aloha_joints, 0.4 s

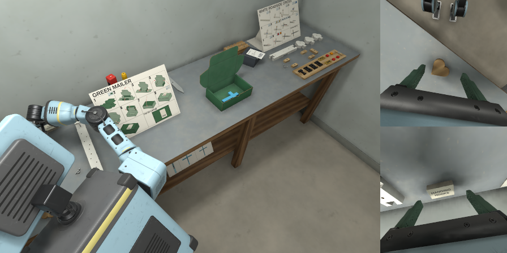R joints 128 28 -98 54 -108 71 -121, 766 -330 55, 44 -24 -86, 48 88 0, 106. L joints 128 20 -88 113 -83 92 -93, 409 29 53, 0 0 -100, 11 99 0, 87. Torso joints 331. Base. Camera -294 51 1053, 28 -56 -78, -89 -45 0
[2.237, 0.347, -1.532, 1.977, -1.451, 1.600, -1.615, 0.79, 2.230, 0.491, -1.715, 0.936, -1.886, 1.240, -2.120, 0.97, 0.331, 0.000, 0.000, 0.000]

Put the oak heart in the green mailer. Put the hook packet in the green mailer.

[2.188, 0.330, -1.599, 1.942, -1.525, 1.542, -1.638, 0.68, 2.179, 0.482, -1.738, 0.895, -1.893, 1.177, -2.116, 0.86, 0.332, 0.000, 0.000, 0.000]
